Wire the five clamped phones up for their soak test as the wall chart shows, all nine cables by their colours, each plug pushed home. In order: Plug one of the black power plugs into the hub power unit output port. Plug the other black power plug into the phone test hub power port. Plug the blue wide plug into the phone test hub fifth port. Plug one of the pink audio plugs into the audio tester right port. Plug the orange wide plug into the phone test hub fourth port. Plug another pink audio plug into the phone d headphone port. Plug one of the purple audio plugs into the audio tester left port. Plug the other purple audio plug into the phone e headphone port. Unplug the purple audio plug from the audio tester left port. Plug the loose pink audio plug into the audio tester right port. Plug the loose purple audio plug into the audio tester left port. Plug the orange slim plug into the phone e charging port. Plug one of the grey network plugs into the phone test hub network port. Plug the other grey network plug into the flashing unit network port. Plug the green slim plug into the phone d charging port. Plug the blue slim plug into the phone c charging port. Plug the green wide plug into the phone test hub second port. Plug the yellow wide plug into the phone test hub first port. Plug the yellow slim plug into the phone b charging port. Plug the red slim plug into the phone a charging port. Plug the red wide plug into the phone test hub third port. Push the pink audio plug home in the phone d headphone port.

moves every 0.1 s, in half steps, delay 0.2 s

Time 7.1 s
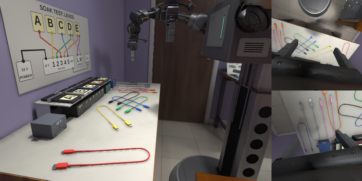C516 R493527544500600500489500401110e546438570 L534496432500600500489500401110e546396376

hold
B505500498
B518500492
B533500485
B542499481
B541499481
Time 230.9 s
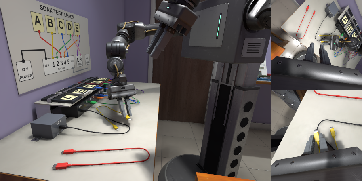C516 R488567396519587454408500461015e482482484 L507506360454588515470469590018e581432307

R463470525500560500500
R457484529500560500500
R456490531500560500500
R455494533500562500500
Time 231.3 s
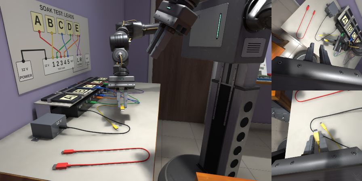C516 R482561400502587450400500496015e480481494 L507506360454588515470469590018e581432307

R457496533500562500500
R459500534500560500500
R457500533500560500500
R457500533500560500500
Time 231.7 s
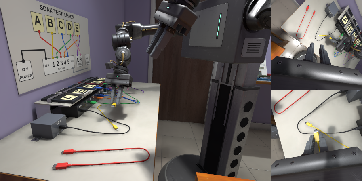C516 R473560407481586453408500538015e479482498 L507506360454588515470469590018e581432307

R459500534500560500500
R460500535502560501500
R460500537502562501500e504496471
R460502537500562500500e506494468
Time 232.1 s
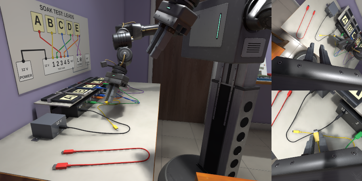C516 R464560414464586465431500572015e479483497 L507506360454588515470469590018e581432307

R459504539500562500500
R459508539500560500500
R461512538502562501500e507486455
R462520536502560501500e511468441
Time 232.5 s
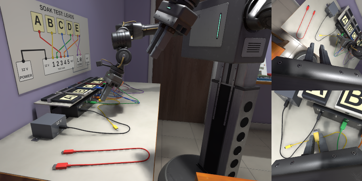C516 R456561422453587483467501594015e480483491 L507506360454588515470469590018e581432307

R461524533502560501500e516472435
R467530525500552500500e516498448
R477536518500542500500e517516457
R484534511500524500500e512522473
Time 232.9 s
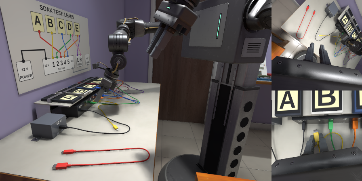C516 R449566428450586503506500600015e483479480 L507506360454587515470469590018e581432307

R489526506e507520490
R495516502
hold
hold
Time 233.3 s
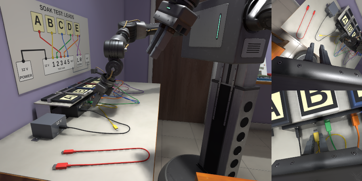C516 R446572429451587509517500599015e485483477 L507506360454587515470469590018e581432307

hold
hold
hold
hold
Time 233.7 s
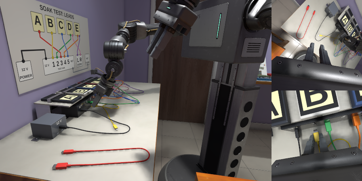C516 R446572429451586508517500599015e485483477 L507506360454588515470469590018e581432307

hold
hold
hold
hold
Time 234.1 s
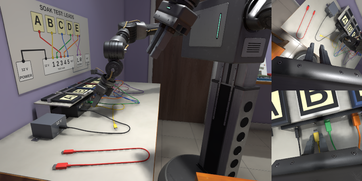C516 R446572429451586508517500599015e485483477 L507506360454588515470469590018e581432307

hold
hold
hold
R496500500500500500490
R490500502
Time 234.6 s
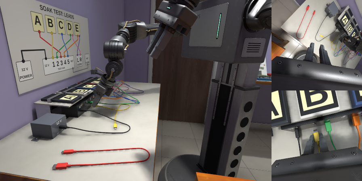C516 R446572429451586508517500599015e485483477 L507506360454588515470469590018e581432307

R488500503
R486500502
R486500502
R486500502
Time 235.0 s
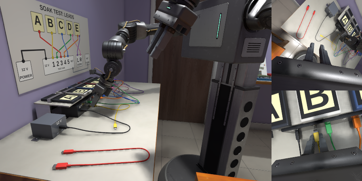C516 R444572430451587509517500599015e485483477 L507506360454588515470469590018e581432307

R486500502
R485498504
R481498503
R479498504
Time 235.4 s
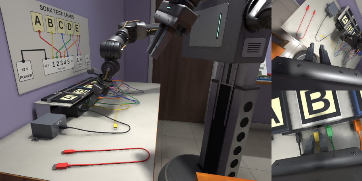C516 R442572430451587508517500599015e485483477 L508506360454587515470469590018e581432307

hold
R481498503
hold
hold
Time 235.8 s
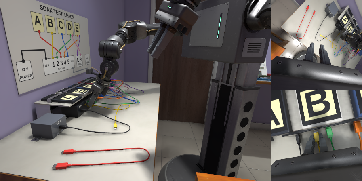C516 R442572430453588508517500599015e485483477 L508506360454587515470469590018e581432307

hold
R486498502
R481498503
R479498504
hold
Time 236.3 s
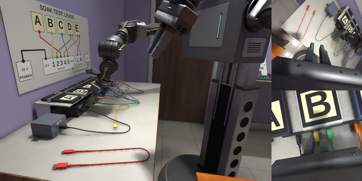C516 R441572430452587508517500599015e485483477 L508506360454587515470469590018e581432307

hold
hold
R490500502
R497500501499500506510
R500498500500500504506
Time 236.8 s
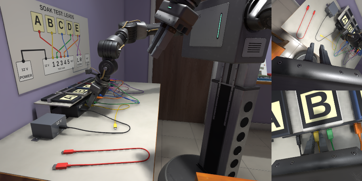C516 R441572430453588509517499599015e485483477 L508506360454587515470469590018e581432307

hold
hold
R503498499
R507488499
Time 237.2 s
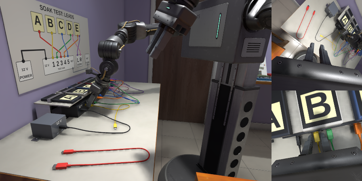C516 R440572431451587509517500599021e485483477 L507506360454588515470469590018e581432307

R515474496500498500500
R526460490500492500500
R537456481500482500500
R542464475500464500500
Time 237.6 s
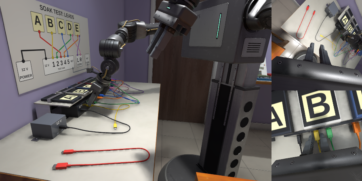C516 R442568430451587508516500599021e484480478 L507506360454588515470469590018e581432307

R537474471500448500500
R534486467500440500500
R532490466500438500500
R535494465501436498500
